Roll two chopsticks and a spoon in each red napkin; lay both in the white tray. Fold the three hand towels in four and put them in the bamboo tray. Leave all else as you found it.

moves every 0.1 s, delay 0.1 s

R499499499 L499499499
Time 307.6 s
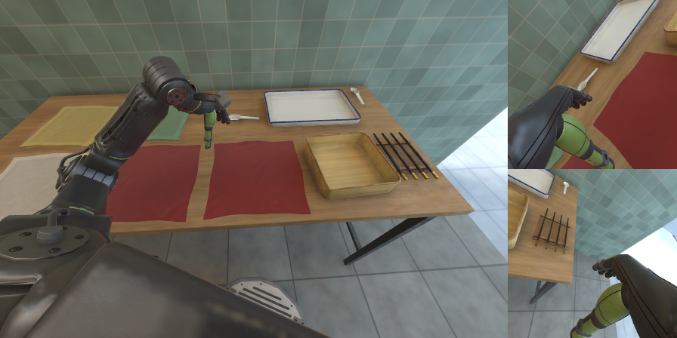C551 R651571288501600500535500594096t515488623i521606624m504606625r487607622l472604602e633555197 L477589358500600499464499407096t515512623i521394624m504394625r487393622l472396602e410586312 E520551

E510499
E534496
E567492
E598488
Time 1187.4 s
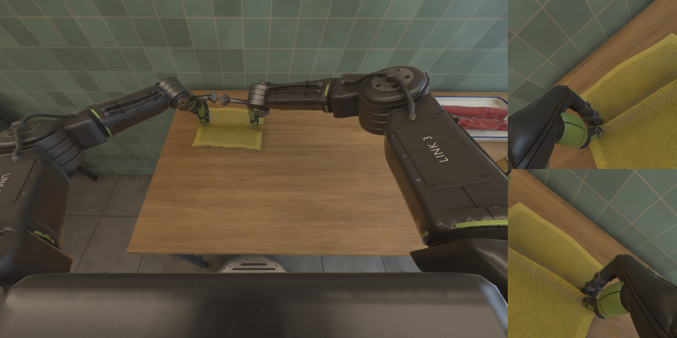C557 R506629384496600501506499600001t514534625i525548625m506550625r490543556l478542551e562551315 L457626389503600500494500400001t515465625i524450625m507447626r490457556l478458551e408566303 E500557

L500499500
hold
L501498499
R501497498 L501496498
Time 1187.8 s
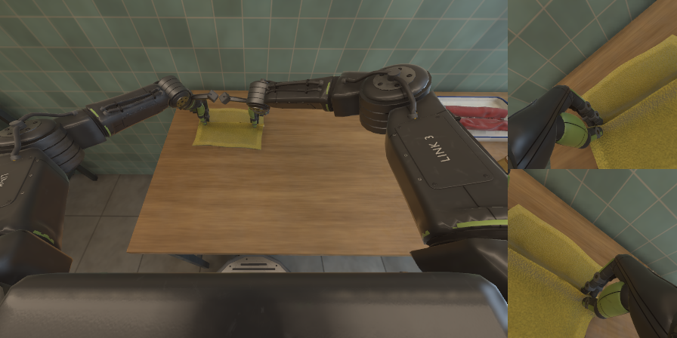C557 R506628385496600501506500600001t514534625i525548625m506550625r490543556l478542551e562550315 L457625389503600500494500400001t515465625i524450625m507447626r490457556l478458551e408566303 E500557

R501492498 L501491499
R501486499 L500486499
R501482499 L500483499
R501482498 L501482499
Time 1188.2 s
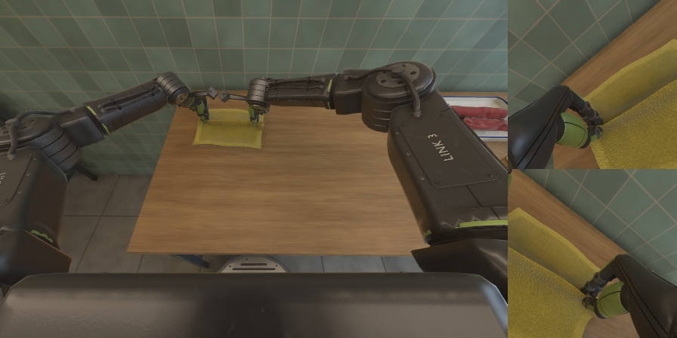C557 R506625384496600501506499600001t514534625i525548625m506550625r490543556l478542551e563549315 L457622389503600500494500400001t515465625i524450625m507447626r490457556l478458551e408565303 E500557

R501482498 L501481499500500499500
R501481499e501489499 L501481499
R501479499e500487499 L501480499
R502478498 L502478499
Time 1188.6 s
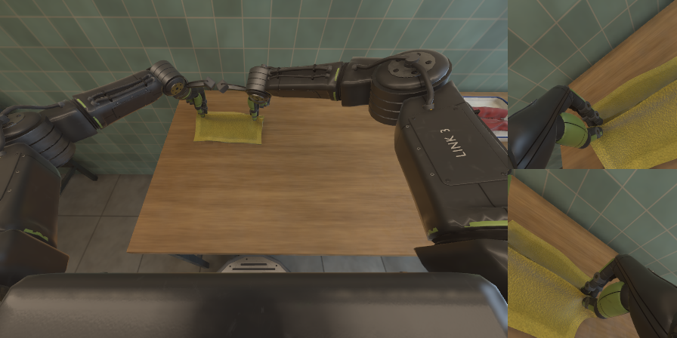C557 R506618384496600501506500600001t514534625i525548625m506550625r490543556l478542551e564544315 L457615389505600500494500400001t515465625i524450625m507447626r490457556l478458551e407562303 E500557

R503476497499500500500 L503476499
R503475497499501500500 L504474499500501500500
R504476496 L504475499e502487503
R505478496500501500500 L504478499501502500500
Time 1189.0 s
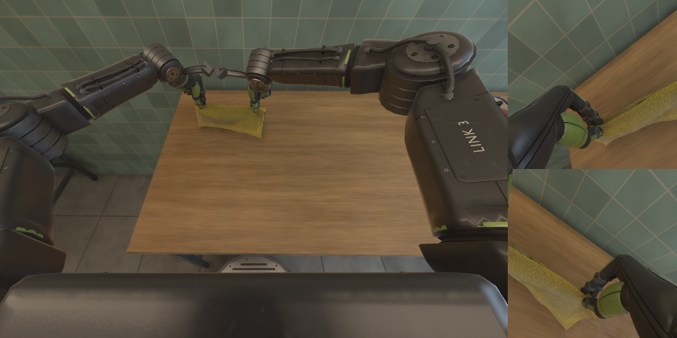C557 R506608384496600500507500600001t514534625i525548625m506550625r490543556l478542551e566538314 L458605389505600500493500400001t515465625i524450625m507447626r490457556l478458551e406558303 E500557

R505483496500502500500 L505483499
R506488495500503500500 L507488499500502500500
R509492494501503500500e506493498 L510492500500503500500
R513494494501504500500e509492497 L513493501500504500500
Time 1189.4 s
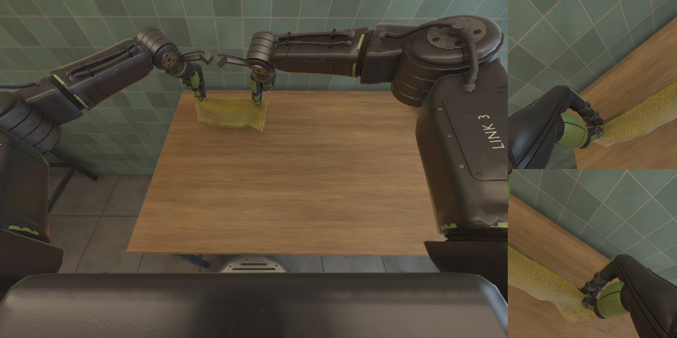C557 R508600382496600500510500599001t514534625i525548625m506550625r490543556l478542551e569533313 L460597389505600500490501400001t515465625i524450625m507447626r490457556l478458551e408553304 E500557

R516495493501505500500e511494497 L517493501501505500500
R519494492501505500500e513493496 L521494501501506500500
R522495491501506500500 L524495502501506500500
R524495490501507500500 L526495502501507500500
